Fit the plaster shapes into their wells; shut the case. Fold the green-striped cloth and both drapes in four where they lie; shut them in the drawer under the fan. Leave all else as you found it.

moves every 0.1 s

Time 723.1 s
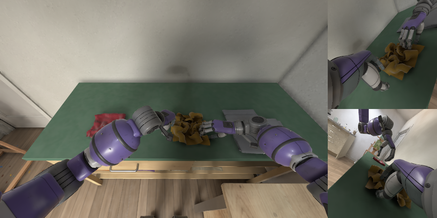C549 R554640325448585509416448515036t515521624i521572625m504572625r487573622e602582255 L507623326503600504448505415043t515482625i521424626m504424626r487423621e430595265 E500549

R490500496
R492500494
R494501491
R496500491
R498500494
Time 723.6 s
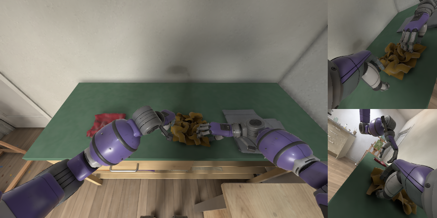C549 R551640322448585509416448515036t515521624i521572625m504572625r487573622e603582252 L507624326503600504448505415043t515482625i521424626m504424626r487423621e430595265 E500549

hold
hold
R501499500t500502500i500498500m500498500r500498500
R502499499t501508498i499495499r500494500
R503499498t502520495i499489497m500494498r500494500
R503499498t503530490i499483495m500491497r500495500
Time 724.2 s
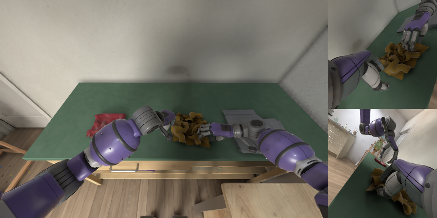C549 R551640321448585509416447515018t516534621i521564624m504568624r487568622e604581251 L507624326503600504448505415043t515482625i521424626m504424626r487423621e430595265 E500549

R503498498t502526491i500485496m500491498r500497500
R503498498i500489498m500493499r500496500
R504498498t501510496i500491498m500494499r500495500
R503498498t501511496i499489497m500494499r500494500
R503498499t501512495i499488496m500495499r500495500
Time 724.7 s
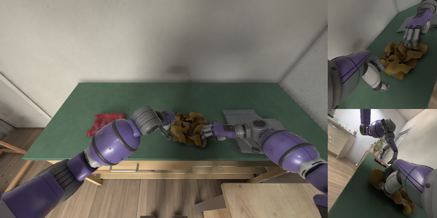C549 R553639320448585509416447515000t517548618i520558624m504557622r487561622e605581250 L507624326503600504448505415043t515482625i521424626m504424626r487423621e430595265 E500549

R503499499t501513494i499487495m501496499r500495500
R503499498t502514494i500485495m501496500r500496500
R503499498m500496499
R503499499t502515493i500484494m500495499r500498500
R503501499t501516492i499483493m500494498r500497500
